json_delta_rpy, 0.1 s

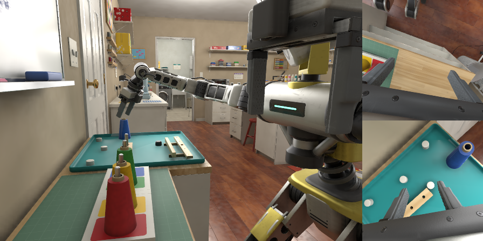R 468 -576 154, 37 -28 -89, -60 -80 0, 60. L 340 253 269, 0 0 -100, 0 100 0, 110. Base. Camera 535 459 304, -30 -94 -18, -95 31 0

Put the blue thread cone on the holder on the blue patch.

{"right": {"position": {"x": -1.5, "y": -24.7, "z": -2.8}, "rotation": {"roll": 0.1, "pitch": 0.2, "yaw": -0.8}}}
